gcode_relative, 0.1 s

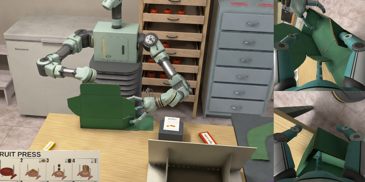R 491 -97 816, 5 -5 -100, 0 100 -5, 104, tips 0 -60 147, 51 30 147, -53 30 146. L 528 148 877, 3 -91 -41, -87 18 -47, 114, tips 0 67 147, 53 -31 147, -57 -33 147. Base. Camera 2087 317 1938, -85 -7 -51, -10 100 2

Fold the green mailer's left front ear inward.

T1 G91 G1 X0.0 Y0.0 Z0.0 A0.0 B0.0 C0.0 S89.7
T1 M100 (middle) 1.1 -1.0 -0.2
T2 G91 G1 X-0.5 Y-11.8 Z0.1 A0.0 B0.1 C-0.1 S34.4
T2 M100 (thumb) 0.0 -4.8 -0.6
T2 M100 (index) -5.6 3.3 -1.6
T2 M100 (middle) 5.8 3.0 -1.5
